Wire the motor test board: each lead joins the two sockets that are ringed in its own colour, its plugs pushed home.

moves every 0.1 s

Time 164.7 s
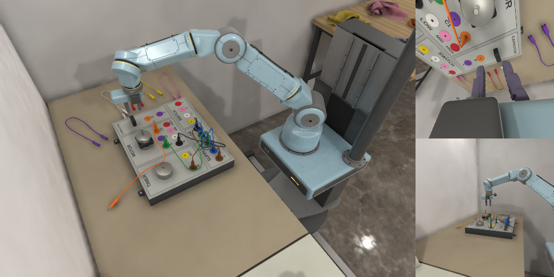C548 R427689457496600509406500466030e509631468

R494503473506482503500
R494504473506483503500
R494504473506482503500
R493504474505482503500
R493504473505482504500
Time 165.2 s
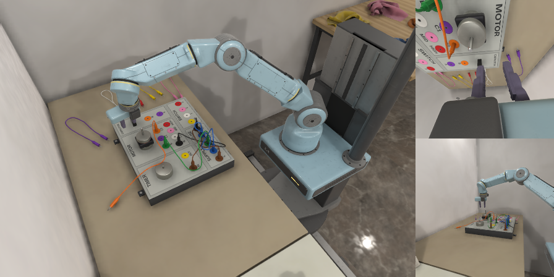C548 R423691442486598517422500437030e507632459

R494504473505483505500
R493504473505482505500
R493504474504482505500
R493505473503482505500
R494504473503483506500
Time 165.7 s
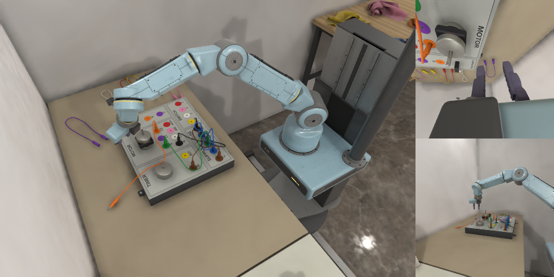C548 R420693428471594517448500415030e508632453

R494505473503483506500
R494505472503482506500
R493506473502482506500
R493507474502482506500
R493507474501482507500
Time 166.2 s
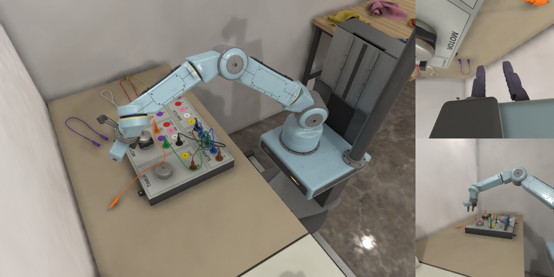C548 R416696413456589510479500402030e507633449

R494508473501482507500e496505501
R494509474500483507500e495506501
R493512475500483506500
R494513475500482506500
R495516478499482507500
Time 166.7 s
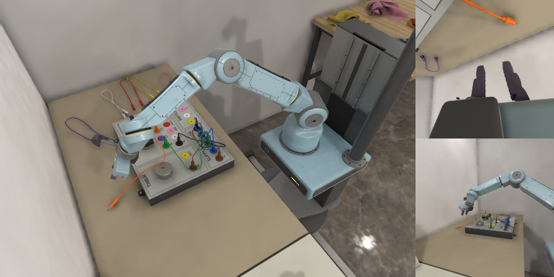C548 R413702399444583493512500401030e505637448

R495519481498482507500
R496522485498482506500
R497526488498482506500
R497527490497482506500
R498526492497483506500
